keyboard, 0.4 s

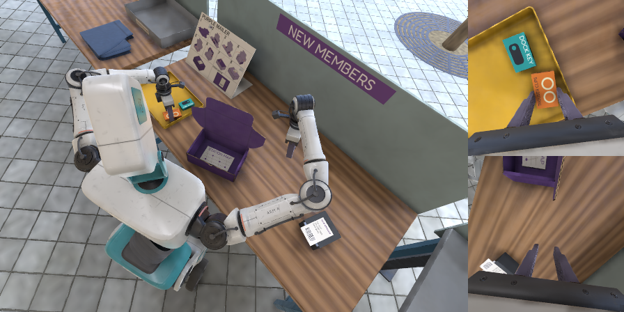R 320 793 494, 15 98 -9, 42 2 91, 40. L -252 967 793, 0 100 0, 41 0 -91, 54. Base. Camera 986, 8 86 50, 100 -10 0

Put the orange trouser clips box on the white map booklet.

L> d1 r63 s7 e2 x3
